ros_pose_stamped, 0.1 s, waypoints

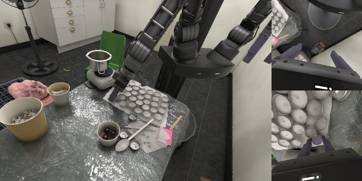R 267 -604 19, -17 -29 -94, 87 -50 0, 42. L 387 -60 287, 0 0 -100, 0 100 0, 110. Camera 731 -681 460, -71 28 -64, 24 96 15
right_pose: {position: {x: 0.2671, y: -0.6041, z: 0.0193}, orientation: {x: 0.852, y: 0.493, z: -0.151, w: 0.086}}
right_gripper: {position: 0.0416}
left_pose: {position: {x: 0.3870, y: -0.0599, z: 0.2874}, orientation: {x: 0.000, y: -1.000, z: -0.001, w: 0.000}}
left_gripper: {position: 0.1100}

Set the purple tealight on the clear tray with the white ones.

right_pose: {position: {x: 0.2671, y: -0.6039, z: 0.0197}, orientation: {x: 0.851, y: 0.495, z: -0.152, w: 0.085}}
right_gripper: {position: 0.0417}
left_pose: {position: {x: 0.3867, y: -0.0597, z: 0.2874}, orientation: {x: 0.000, y: -1.000, z: 0.000, w: 0.000}}
